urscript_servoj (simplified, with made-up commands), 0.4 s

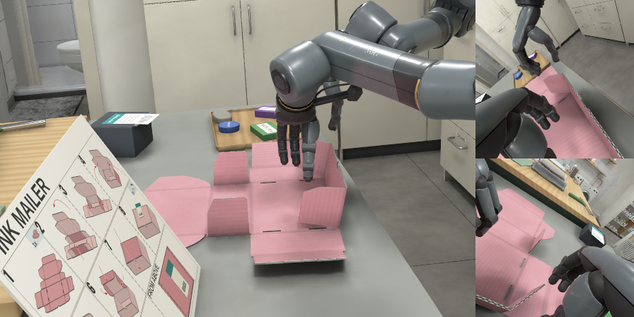R joints -12 42 -45 135 -16 -80 71, 387 -168 884, 2 1 -100, 97 -25 1, 44, tips 17 16 123, 26 77 125, 6 77 124, -15 77 121. L joints 28 43 -52 114 67 -62 -33, 438 21 871, 0 1 -100, 2 100 1, 60, tips 17 -8 123, 27 -85 125, 6 -85 125, -16 -85 121. Torso joints 727. Base. Camera 586 1177 1321, -2 -94 -35, -100 5 -7
right: servoj([-0.2007, 0.7391, -0.7869, 2.3505, -0.2733, -1.4038, 1.2422])
right: rq_move(138)
right: set_thumb([0.017, 0.016, 0.123])
right: set_index([0.026, 0.077, 0.125])
right: set_middle([0.006, 0.077, 0.124])
right: set_ring([-0.015, 0.077, 0.121])
left: servoj([0.4932, 0.7446, -0.9015, 1.9964, 1.1700, -1.0839, -0.5749])
left: rq_move(95)
left: set_thumb([0.017, -0.008, 0.123])
left: set_index([0.027, -0.085, 0.125])
left: set_middle([0.006, -0.085, 0.125])
left: set_ring([-0.016, -0.085, 0.121])
set_torso([0.727])
set_base([0.000, 0.000, 0.0000])

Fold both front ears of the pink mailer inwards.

right: servoj([-0.2006, 0.5469, -0.8011, 2.2828, -0.4157, -1.6655, 1.4487])
right: set_thumb([0.017, 0.016, 0.124])
right: set_index([0.027, 0.077, 0.125])
right: set_ring([-0.016, 0.077, 0.121])
left: servoj([0.5080, 0.7345, -0.9079, 1.9733, 1.1989, -1.0931, -0.6208])
left: set_index([0.028, -0.086, 0.125])
set_base([0.000, 0.000, 0.0004])
